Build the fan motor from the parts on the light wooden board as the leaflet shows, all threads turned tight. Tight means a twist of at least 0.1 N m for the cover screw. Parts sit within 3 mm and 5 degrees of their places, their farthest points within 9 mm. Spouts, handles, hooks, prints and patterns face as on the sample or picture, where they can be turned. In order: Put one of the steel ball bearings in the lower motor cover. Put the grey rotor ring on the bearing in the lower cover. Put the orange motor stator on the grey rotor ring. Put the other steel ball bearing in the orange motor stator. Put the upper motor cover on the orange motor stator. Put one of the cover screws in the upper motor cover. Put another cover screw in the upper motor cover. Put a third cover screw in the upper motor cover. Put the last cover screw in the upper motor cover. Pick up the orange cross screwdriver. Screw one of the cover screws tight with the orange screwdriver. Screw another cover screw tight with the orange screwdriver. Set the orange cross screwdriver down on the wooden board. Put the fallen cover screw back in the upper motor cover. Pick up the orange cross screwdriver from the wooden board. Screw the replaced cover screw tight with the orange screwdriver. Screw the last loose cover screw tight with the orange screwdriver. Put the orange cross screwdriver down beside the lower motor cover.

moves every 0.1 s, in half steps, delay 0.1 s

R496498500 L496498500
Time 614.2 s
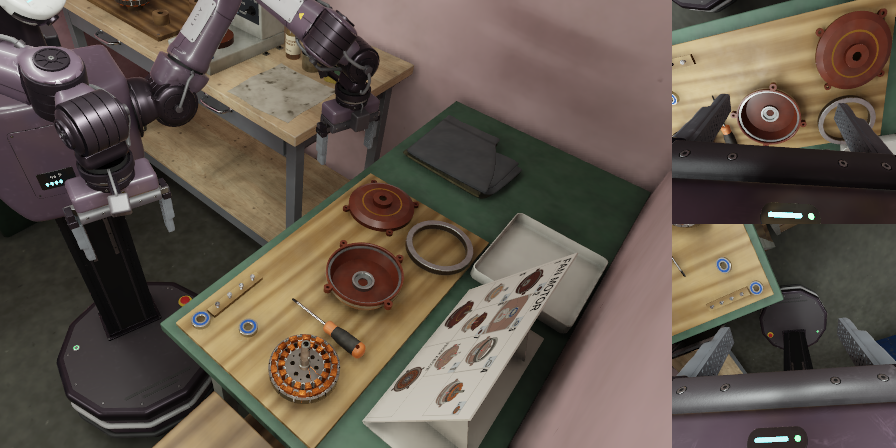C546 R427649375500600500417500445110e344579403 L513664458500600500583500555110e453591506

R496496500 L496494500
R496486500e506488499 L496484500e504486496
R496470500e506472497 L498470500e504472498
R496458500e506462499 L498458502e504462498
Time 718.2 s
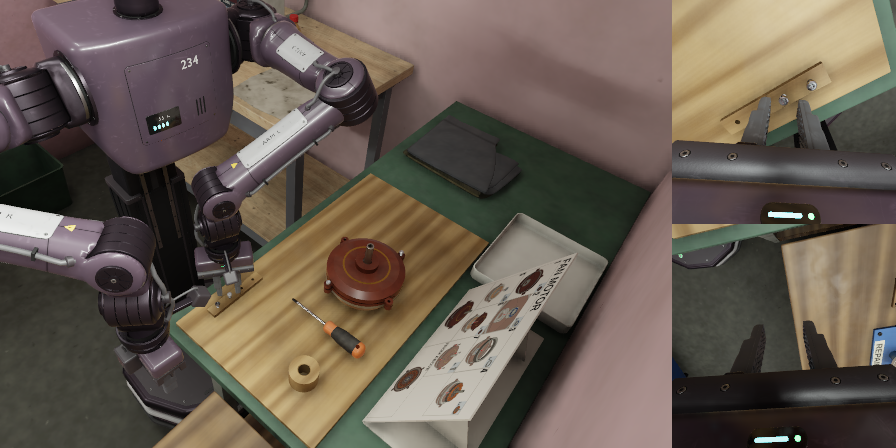C546 R440692340500600500571500429039e371600344 L454724406500600500403500476027e508614436

hold
hold
hold
L498500502500498500473
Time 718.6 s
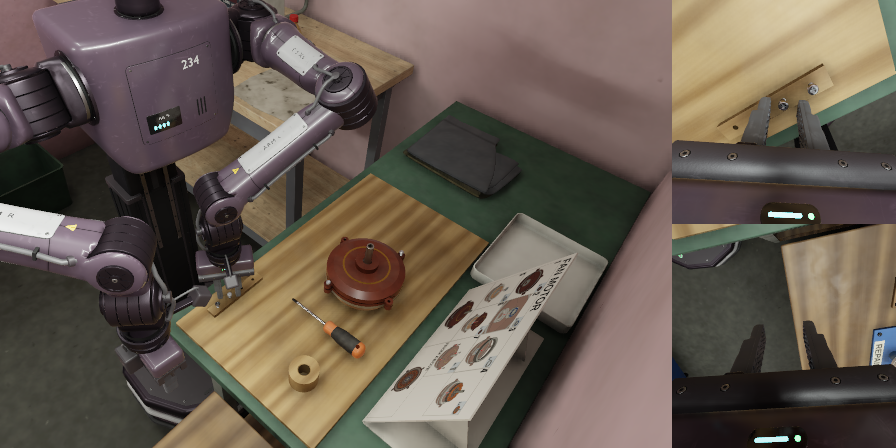C546 R441692341500600500571500429039e371600344 L454725406500600500403500476027e508615437

hold
hold
hold
hold
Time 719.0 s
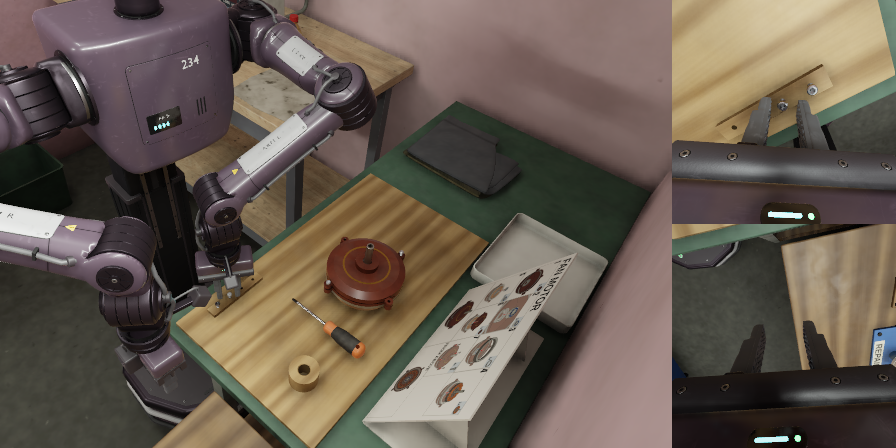C546 R441692340500600500571500429039e371600343 L454725406500600500403500475012e508615436

hold
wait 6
L502498504
hold
hold
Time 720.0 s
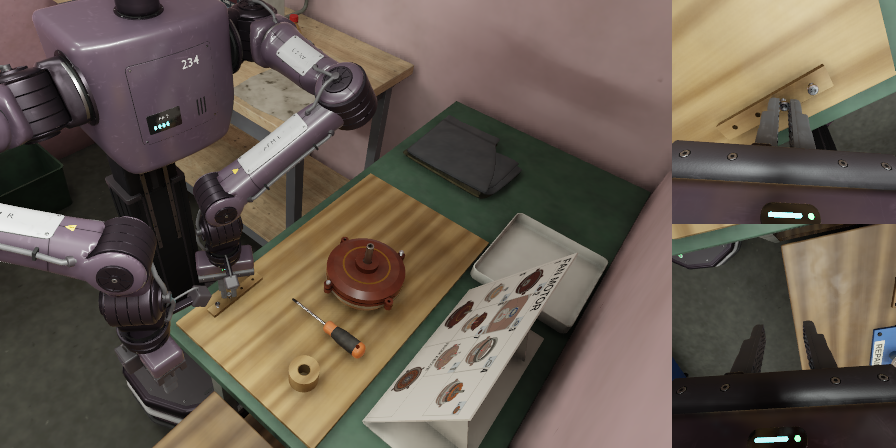C546 R441692340500600500571500429039e371600343 L455725406500600500403500475009e508615437

hold
L500482502e496482498
L505464505e507470507
L526456519498498500500
L550460534500494500500
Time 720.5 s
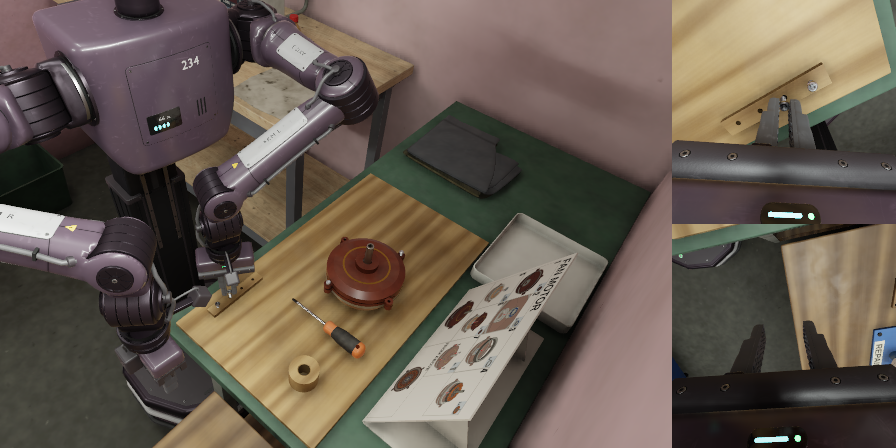C546 R440692340500600500571500429039e371600344 L455721406500600500403500475009e509611437

L572470544500492500500
L582480549500490500500
L584486551500490500500
L582486551500490498500
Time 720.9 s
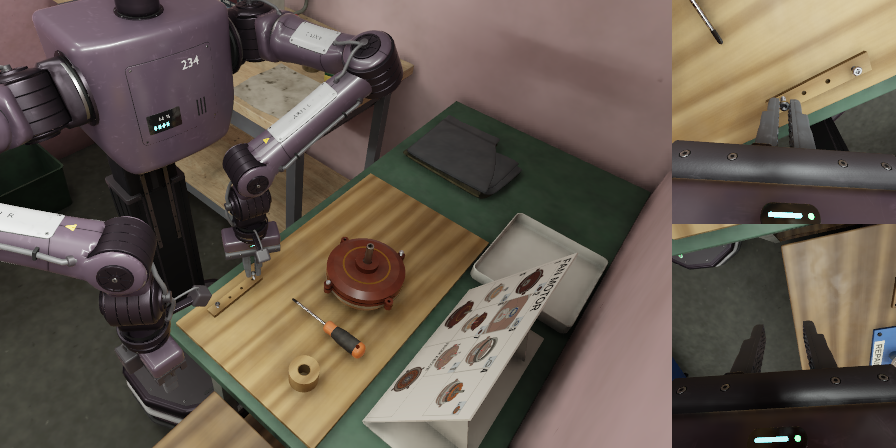C546 R441692341500600500571500429039e371600344 L472714416499600499405499469009e524604456

L582484551502490498500e542476584
L582484551502490500500e537476590
L584486551500490500500e534494599
L584486551500490500500e531514607
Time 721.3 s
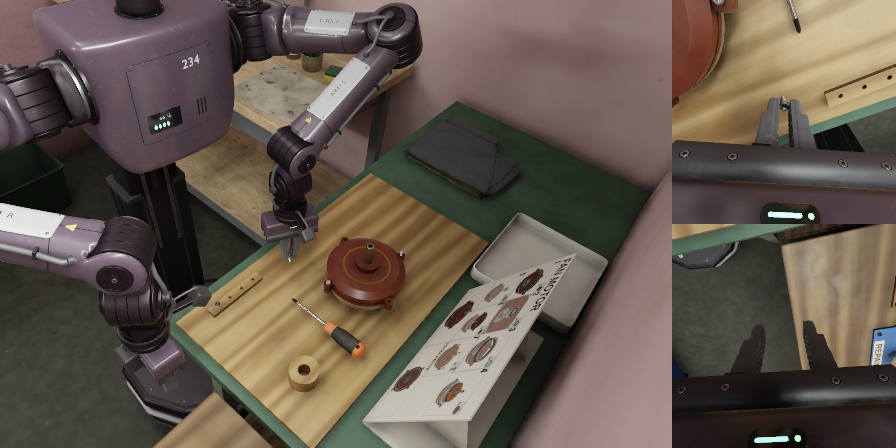C546 R440692340500600500571500429039e371600344 L488711426500600500407500462009e530600471

L584486551500490500500e525530614
L580486549500490500500
L570488544500492498500
L556490536500492498500
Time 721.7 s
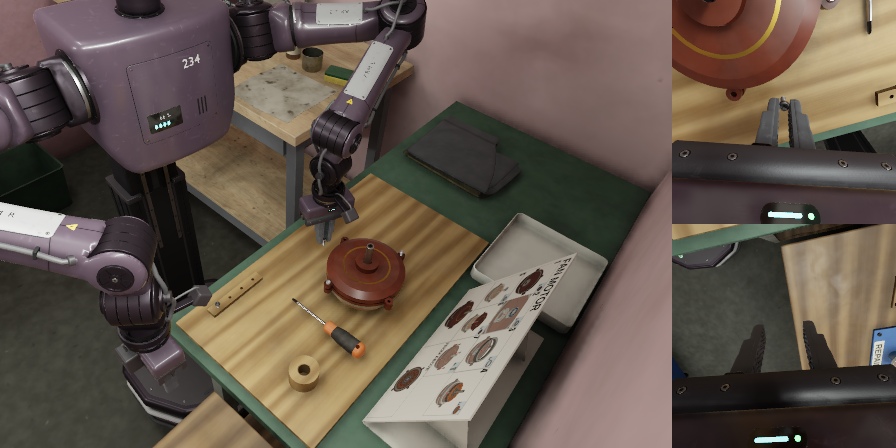C546 R441692341500600500571500429039e371600343 L509708438499600499411499455009e535604500

L541492525
L528494517502496500500
L513496509
hold
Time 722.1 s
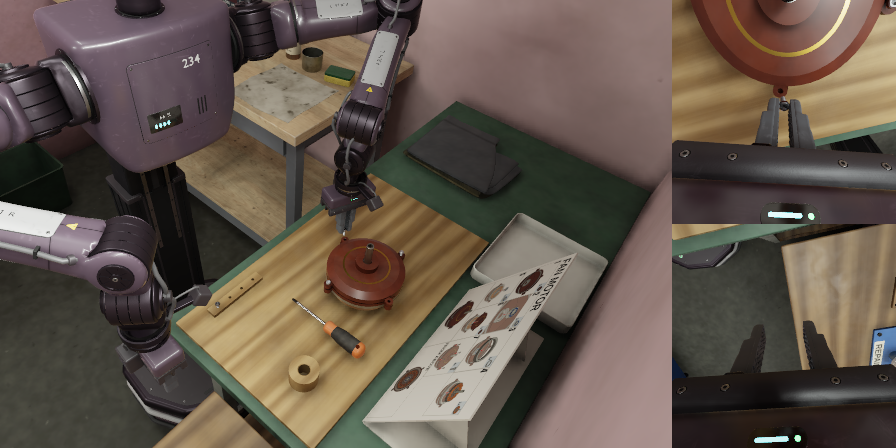C546 R441692341500600500571500429039e371600343 L517707443500600500413500451009e534605507

hold
hold
hold
hold
L498498500
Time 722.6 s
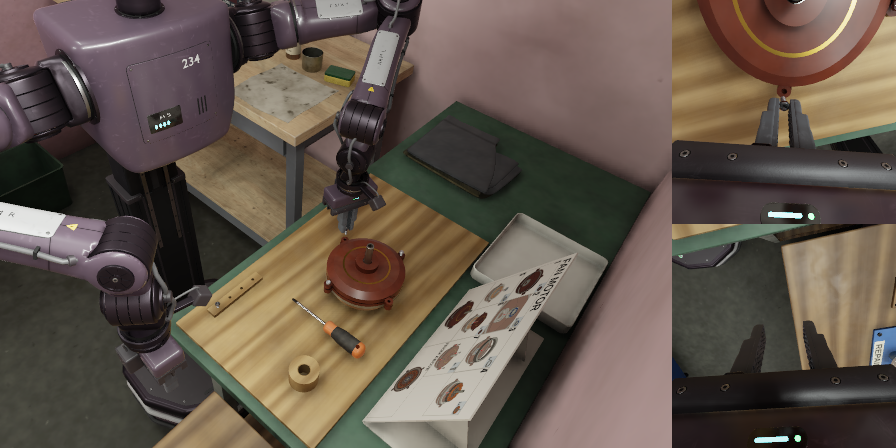C546 R441692341500600500571500429039e371600343 L517707443500600500413500451009e534604507

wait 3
L500502500498500500500
L500506500496500502500
L500510502
L500510502496500502500
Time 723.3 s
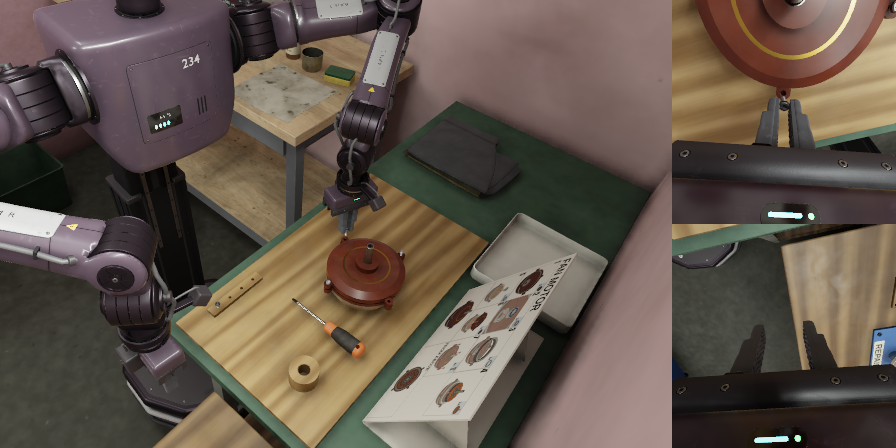C546 R441692341500600500571500429039e371600343 L517708442499600499413498451009e534605508

L498510502e500514504
L498510502e502514500
L498510500e503510494
L498510500e501510494
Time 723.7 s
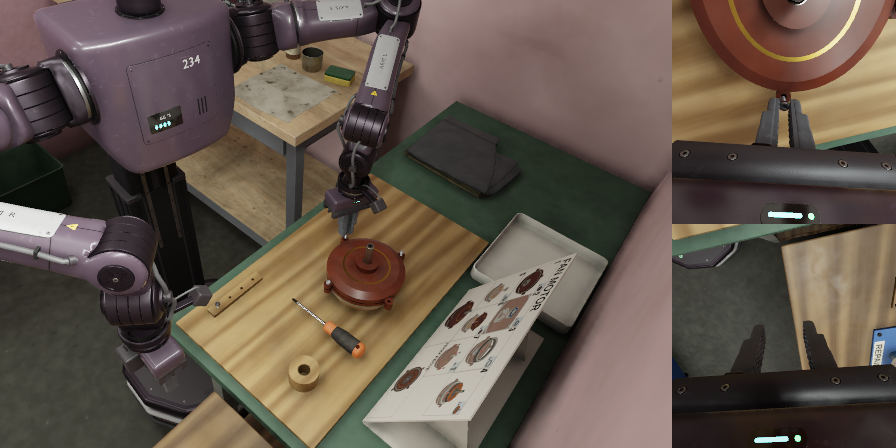C546 R441692341500600500571500429039e371600343 L517710443498600497413497451009e535607509

L498510500e501510494
L498508502e501510494
L498508502e501510494
L498512502
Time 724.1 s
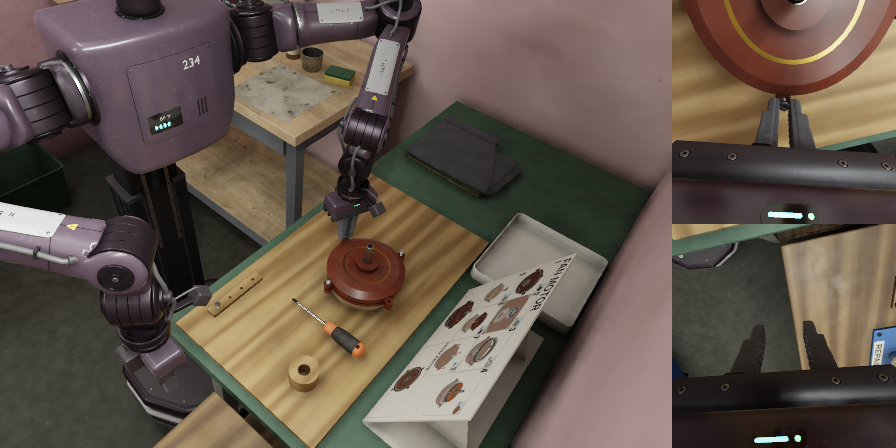C546 R441692341500600500571500429039e371600344 L517712442498600497413497451009e535610508

L498510502
hold
L498502502
hold
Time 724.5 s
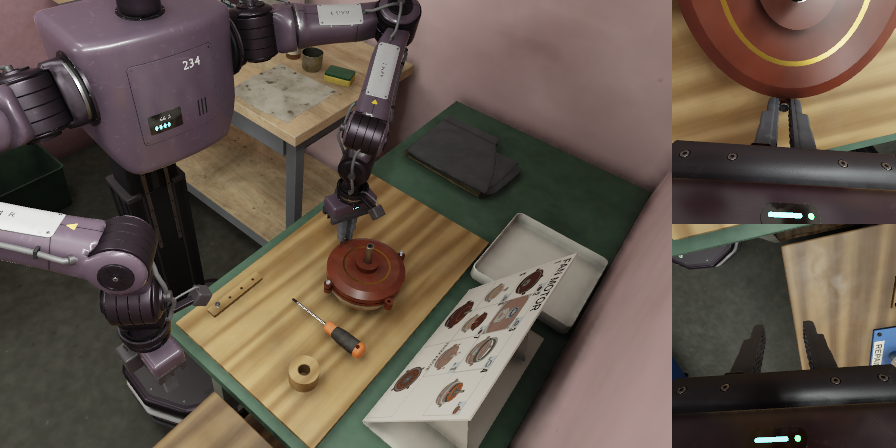C546 R441692341500600500571500429039e370600344 L517714442498600497413497451009e535611508

hold
L500498502500500500514
hold
hold
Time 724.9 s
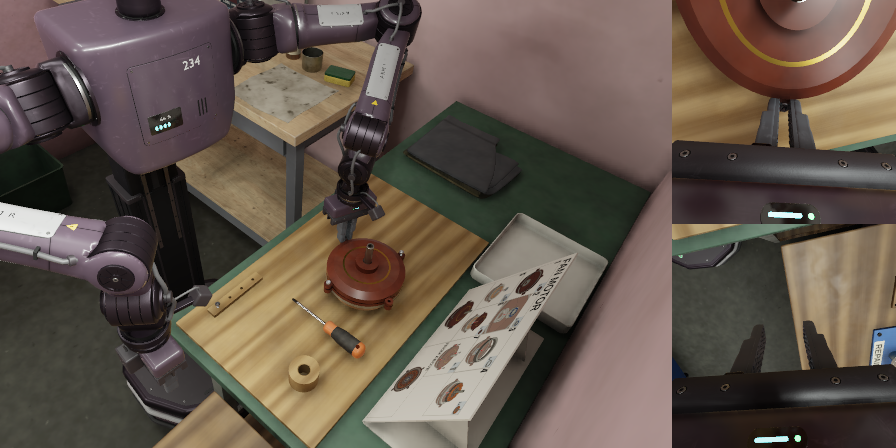C546 R441692341500600500571500429039e370600344 L517715442498600497413497451010e535611508

hold
hold
hold
L496480500
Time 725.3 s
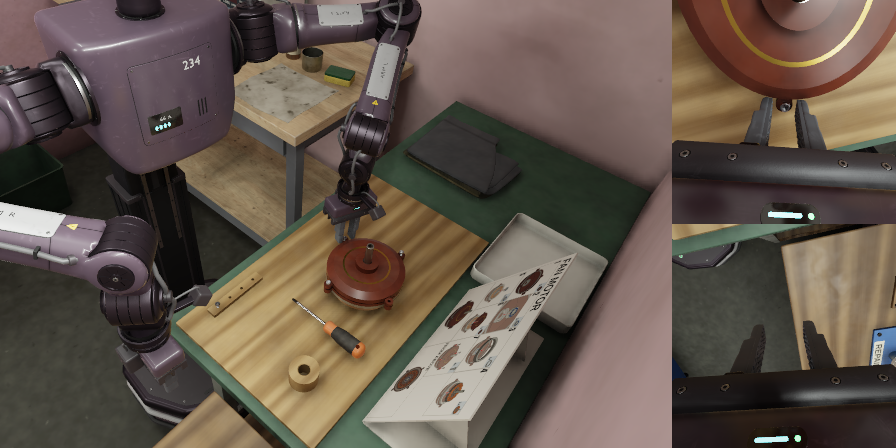C546 R441692341500600500571500429039e371600344 L517714443498600497413497451023e535611508

L487464495
L461464478
L435472461502500500500
L420484449
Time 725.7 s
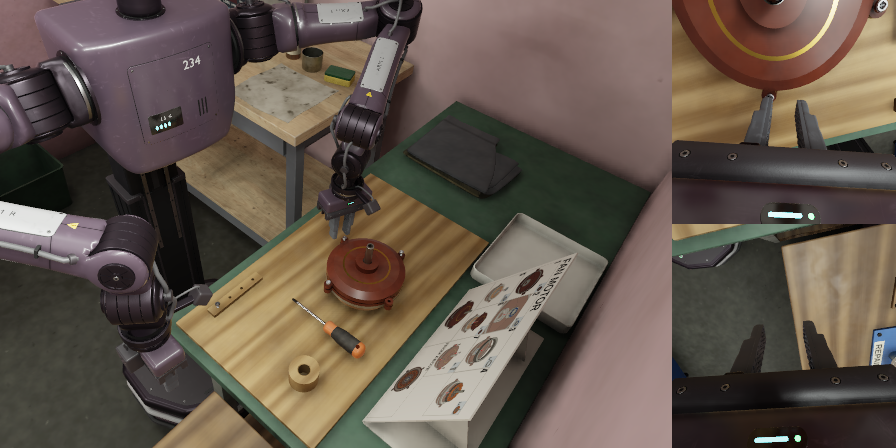C546 R441692341500600500571500429039e371600344 L510707438498600498413497451023e535608502

L413496446502500498500
L411504446
L413510448e483508391
L414516450e471512389
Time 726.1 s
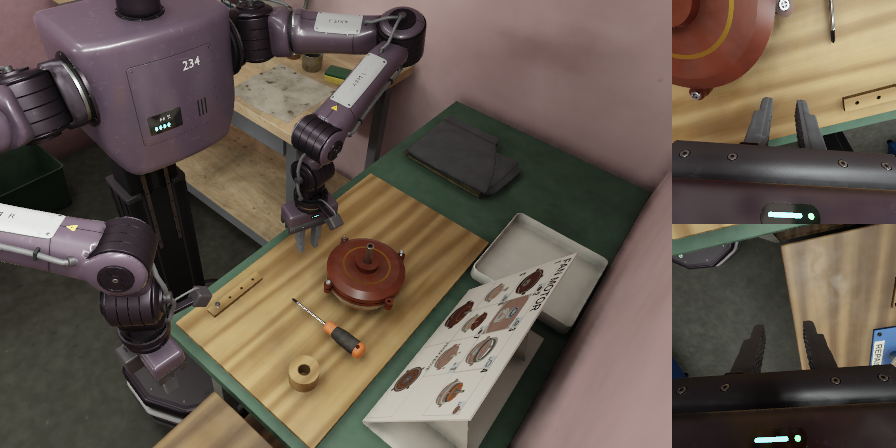C546 R441692340500600500571500429039e371600344 L491708425499600499413499451023e534609478

L416520449500500500500
L416520449
L415520447500502500500
L415522447
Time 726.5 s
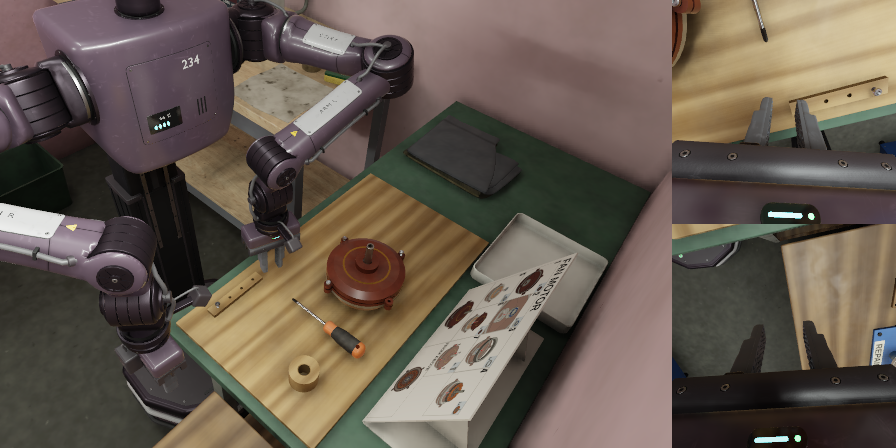C546 R441692340500600500571500429039e371600344 L472713413499600499413499452023e525614455

L418522451500500500500
L420520453
L426520456500500498500
L446528468
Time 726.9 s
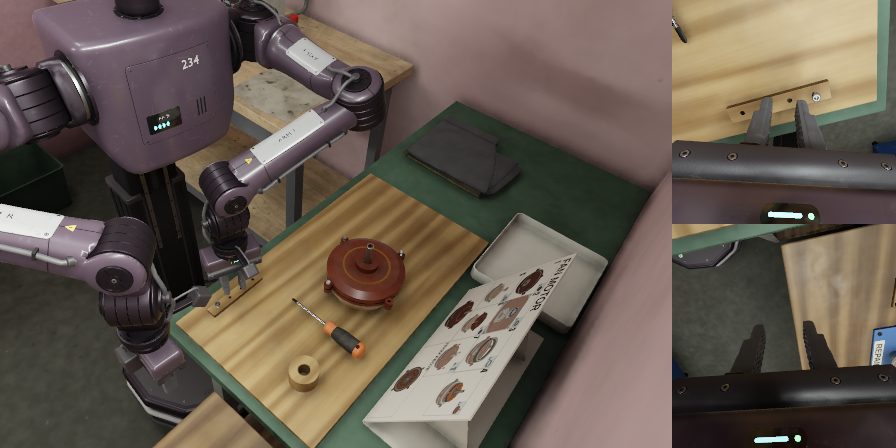C546 R440692340500600500571500429039e371600343 L454718401500600500413500452023e510620438

L466534482
L485532492e480512486
L496524498e491510495
L500512502e498510500
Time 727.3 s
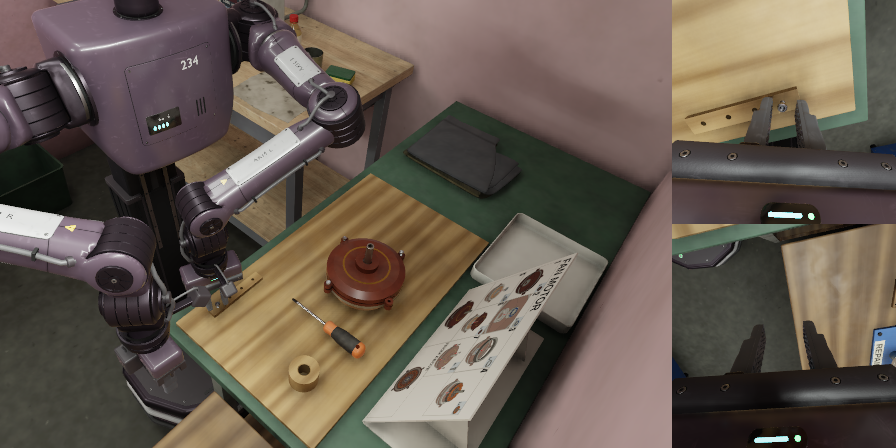C546 R441692341500600500571500429039e371600344 L449725398500600500412500452023e505624434

Le500500500
hold
L500498504
L500498504500500500477
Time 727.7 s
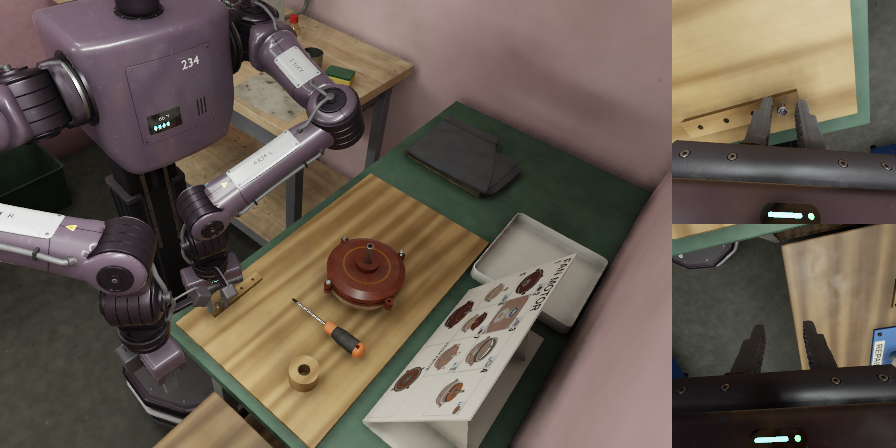C546 R440692340500600500571500429039e371600344 L449726398500600500412500452023e504624434

hold
hold
hold
hold
hold
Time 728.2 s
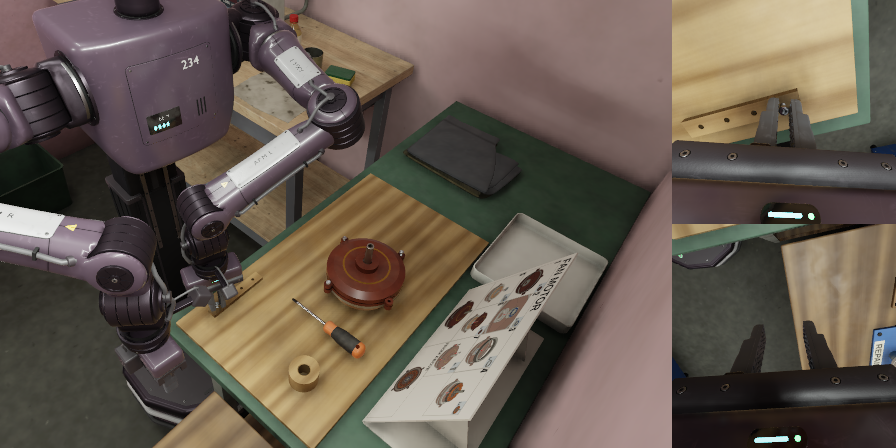C546 R441692340500600500571500429039e371600344 L449726398500600500412500452009e505624434

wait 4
L502498504
hold
hold
hold
L500480502
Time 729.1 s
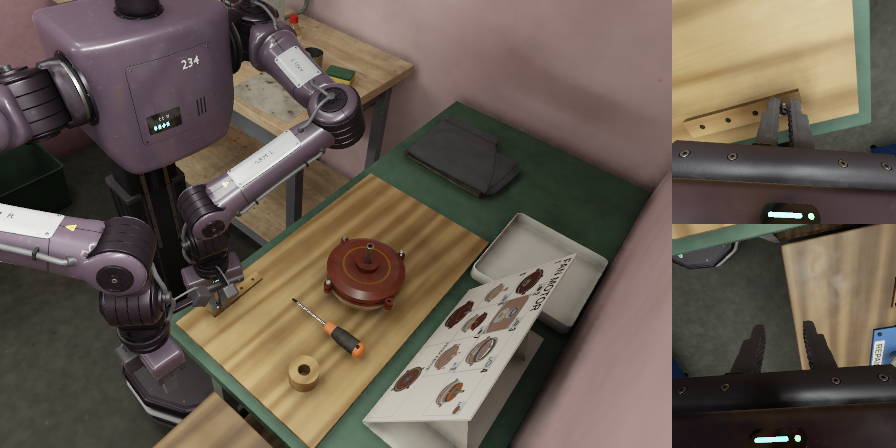C546 R441692341500600500571500429039e371600344 L450725398500600500412500452009e505624435

L506460503
L537452504
L571456504
L591466502
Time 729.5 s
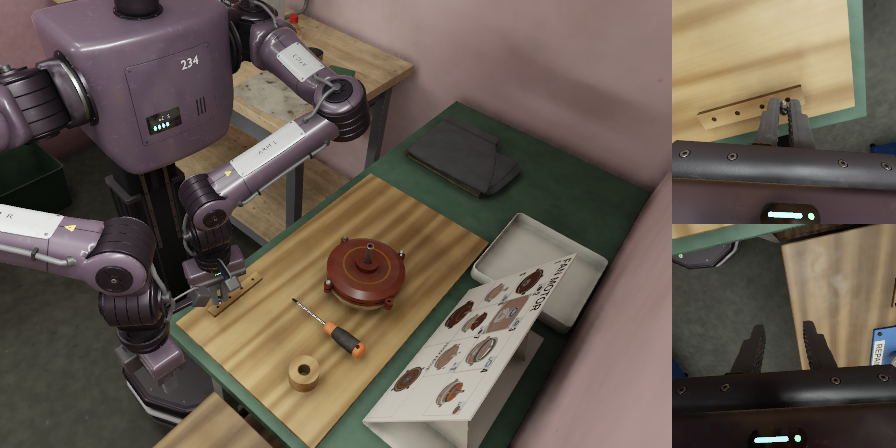C546 R440692340500600500571500429039e371600344 L455717398500600500412500452009e511618439

L601474502
L605476502
L603478504
L603478502
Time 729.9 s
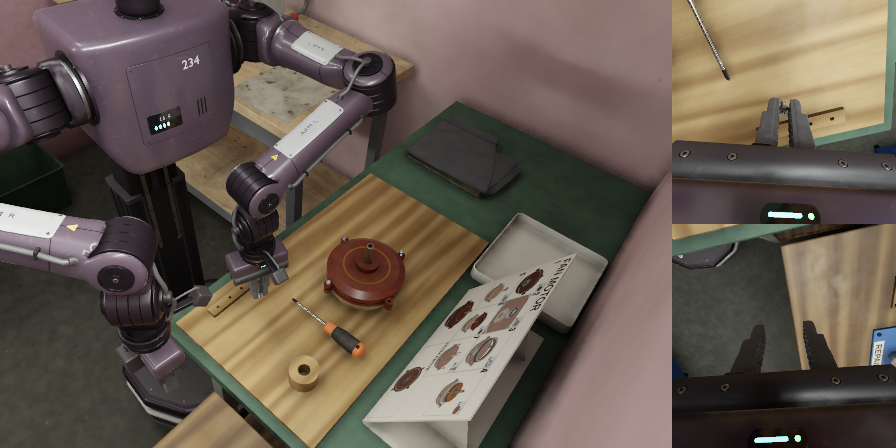C546 R441692341500600500571500429039e371600344 L475712398500600500412500452009e520613449

L603476502
L605478504
L605480504
L605486502e514482531
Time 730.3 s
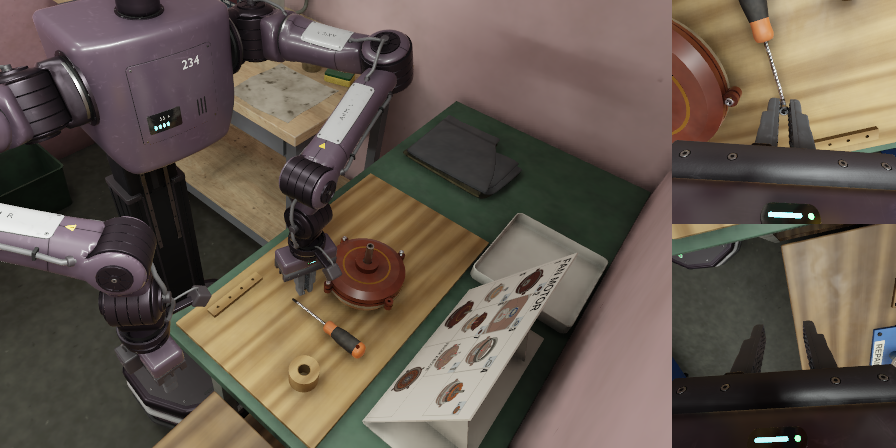C546 R440692341500600500571500429039e370600344 L501707399500600500412500452009e528608463

L605490502
L603494502
L603498502
L591502502
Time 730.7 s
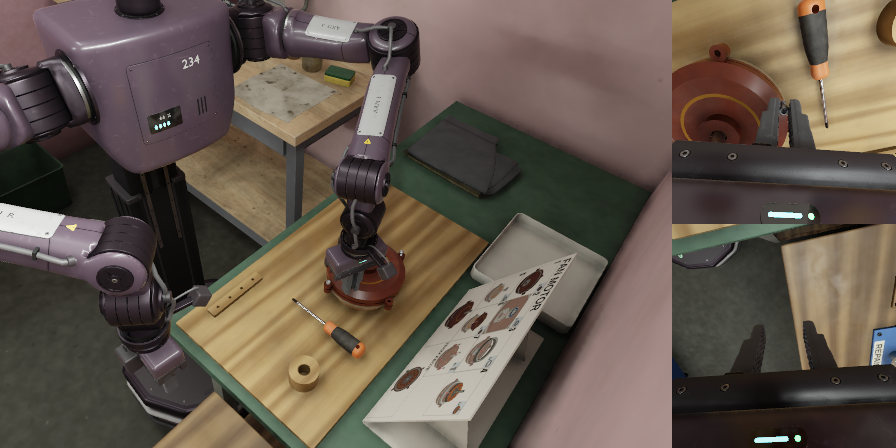C546 R441692341500600500571500429039e370600344 L525705399500600500412500452009e530606467

L577506503
L557506503
L537504504
L516502502
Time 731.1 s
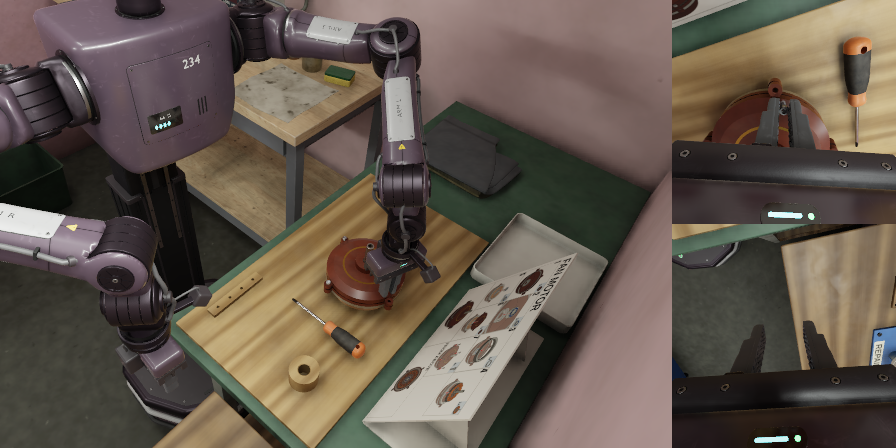C546 R441692341500600500571500429039e370600344 L540707399500600500412500452009e530607467

hold
hold
hold
hold
L498500502498500502500
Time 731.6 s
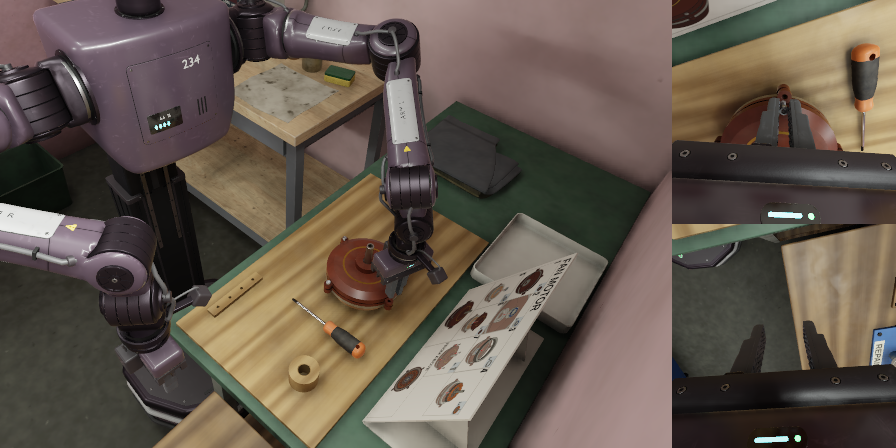C546 R441692341500600500571500429039e370600344 L542707399500600500412500452009e530607467

L498506502496500502500
L498508502495500505500
L496510502
L498510504498500502500
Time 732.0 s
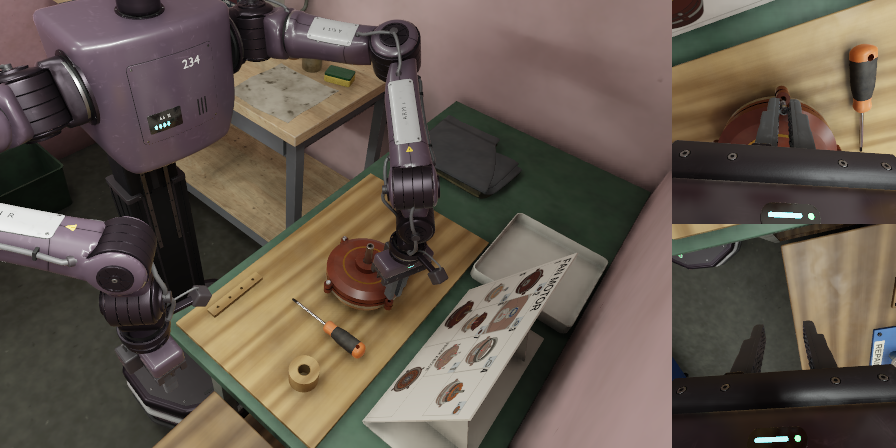C546 R441692341500600500571500429039e370600344 L541709399497600497412496452009e531609468

L498510502
L498510502
L498510502
L498510502
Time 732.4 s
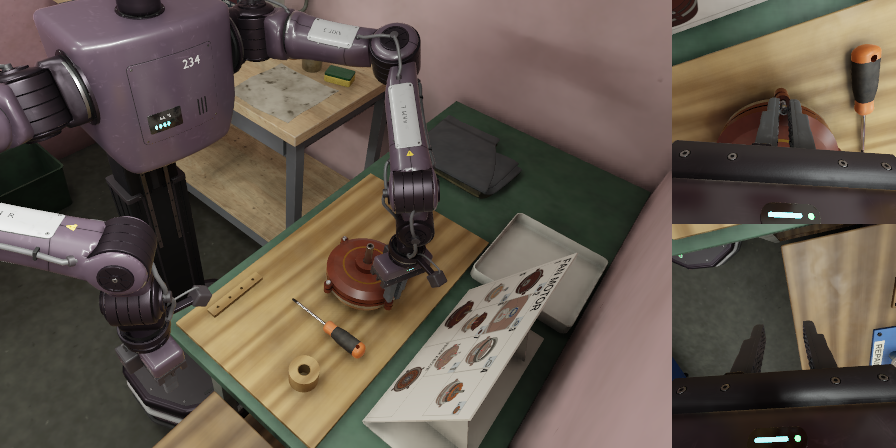C546 R441692341500600500571500429039e370600344 L541711399497600497413496452009e531610468

L498510502
L498508504
L498508504
L500508502
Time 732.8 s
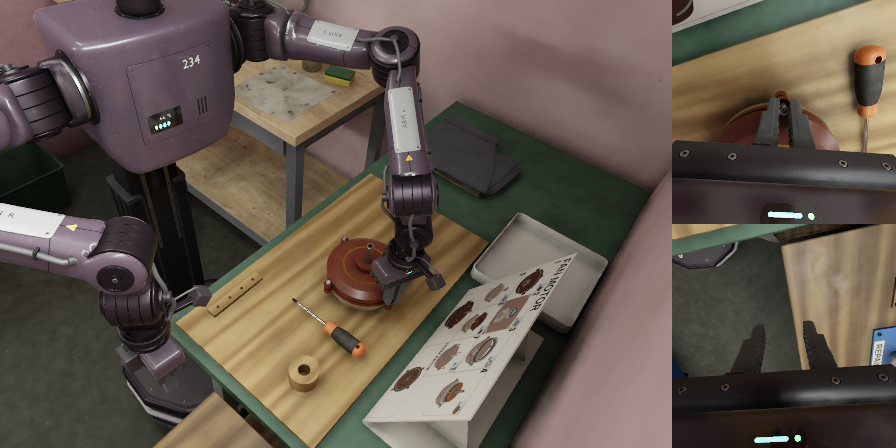C546 R441692341500600500571500429039e370600344 L541713399497600497412496452009e531611468

L500504502
hold
L498500502
L498500502
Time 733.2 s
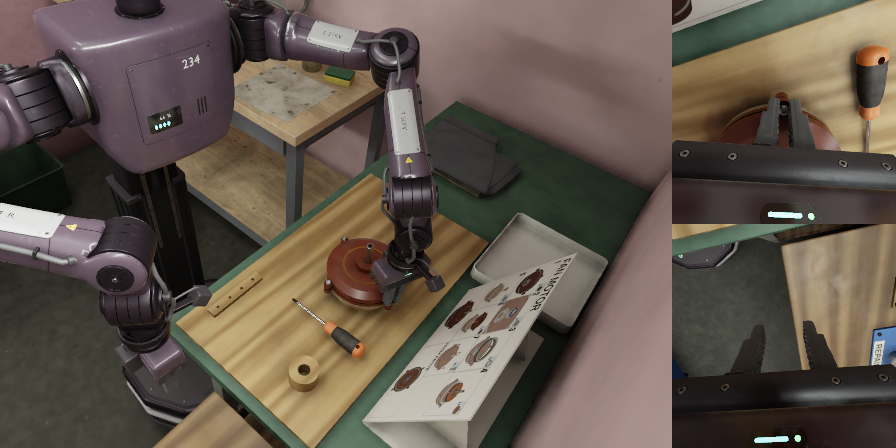C546 R441692341500600500571500429039e370600344 L542714399497600498413497452010e531612468

L498498502500500500500
hold
hold
hold
hold
